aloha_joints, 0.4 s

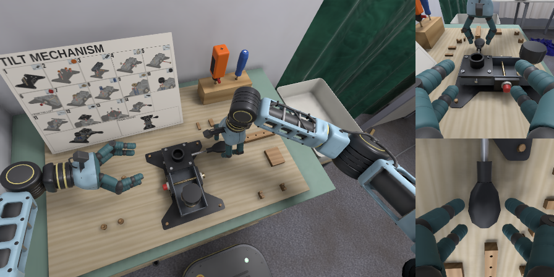R joints 64 16 -66 80 61 -98 55, 520 -47 57, 4 2 -100, 100 1 4, 46, tips 18 -31 131, 19 31 131, -19 31 131, -19 -31 131. L joints 46 59 -52 73 145 -81 -5, 500 237 140, 0 -96 -27, -100 0 0, 70, tips 19 43 131, 19 -43 131, -19 -43 131, -19 42 131. Torso joints 640. Base. Camera 253 182 692, 42 -25 -87, -33 -94 11
[0.799, 1.038, -0.901, 1.277, 2.538, -1.407, -0.092, 0.63, 0.019, 0.043, 0.131, 0.019, -0.043, 0.131, -0.019, -0.043, 0.131, -0.019, 0.042, 0.131, 1.114, 0.285, -1.154, 1.399, 1.058, -1.703, 0.964, 0.41, 0.018, -0.031, 0.131, 0.019, 0.031, 0.131, -0.019, 0.031, 0.131, -0.019, -0.031, 0.131, 0.640, 0.000, 0.000, 0.000]

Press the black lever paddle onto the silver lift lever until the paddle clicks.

[0.800, 1.039, -0.901, 1.279, 2.537, -1.406, -0.090, 0.63, 0.019, 0.043, 0.131, 0.019, -0.043, 0.131, -0.019, -0.043, 0.131, -0.019, 0.043, 0.131, 1.184, 0.391, -1.086, 1.554, 1.162, -1.832, 1.000, 0.63, 0.018, -0.043, 0.131, 0.019, 0.043, 0.131, -0.019, 0.043, 0.131, -0.019, -0.043, 0.131, 0.639, 0.000, 0.000, 0.000]
